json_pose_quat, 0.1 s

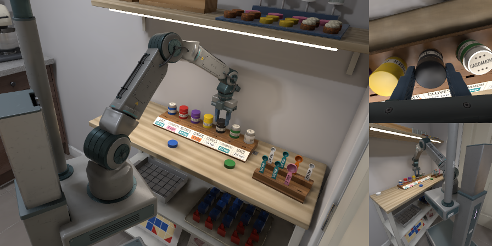R 640 112 927, 1 -1 -100, 27 -96 1, 46. Base. Camera -134 -684 1544, 50 71 -50, 84 -55 6
{"arm": {"position": [0.640, 0.112, 0.927], "rotation": [0.004, 0.990, 0.138, 0.004], "gripper": 0.046}, "base": [0.000, 0.000, 0.000]}

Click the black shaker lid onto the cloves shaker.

{"arm": {"position": [0.640, 0.112, 0.916], "rotation": [0.005, 0.990, 0.138, 0.003], "gripper": 0.036}}
